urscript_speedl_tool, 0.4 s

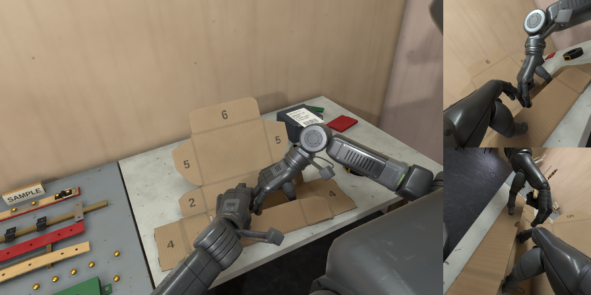R 78 643 610, -5 100 1, -97 -5 -22, 96, tips 13 -11 122, 24 106 124, 8 100 125, -10 40 66, -21 39 60. L 9 597 551, 19 86 47, -9 49 -87, 58, tips 13 -12 124, 23 -85 125, 6 -85 125, -10 -40 66, -21 -39 60. Base. Camera 658, -6 58 81, 100 10 0

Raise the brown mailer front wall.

speedl(in_tool([0.000, 0.000, 0.000, 0.00, 0.00, 0.00]), a=5) # right
rq_move(0) # right
set_thumb([0.004, 0.000, 0.001]) # right
set_index([0.000, 0.000, 0.000]) # right
set_middle([-0.004, 0.020, 0.000]) # right
set_ring([0.000, 0.000, 0.000]) # right
set_little([0.000, 0.000, 0.000]) # right
speedl(in_tool([0.000, 0.000, 0.000, 0.00, 0.00, 0.00]), a=5) # left
rq_move(105) # left
set_thumb([0.006, 0.010, 0.001]) # left
set_index([0.000, 0.000, 0.000]) # left
set_middle([0.000, 0.000, 0.000]) # left
set_ring([0.000, 0.000, 0.000]) # left
set_little([0.000, 0.000, 0.000]) # left
set_base([0.000, 0.000, 0.000])
